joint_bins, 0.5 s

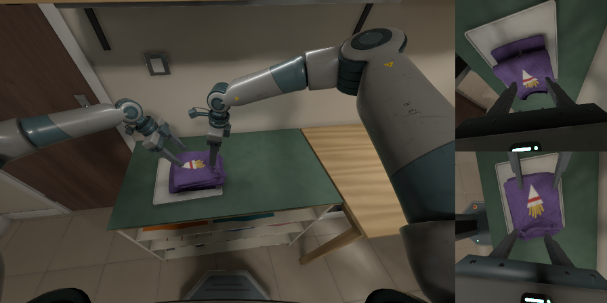R joints 102 9 -115 94 -75 59 -5, 579 56 145, -3 13 -99, 99 -13 -4, 73. L joints 79 52 -90 104 99 -61 -42, 593 194 126, 2 -47 -88, 100 3 1, 77. Torso joints 743. Base. Head 0 48. Camera 135 2 666, 67 0 -75, 0 -100 0

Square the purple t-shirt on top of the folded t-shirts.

124 118 131 116 126 135 98 145 120 136 126 139 113 144 152 160 128 128 128 128 128 128
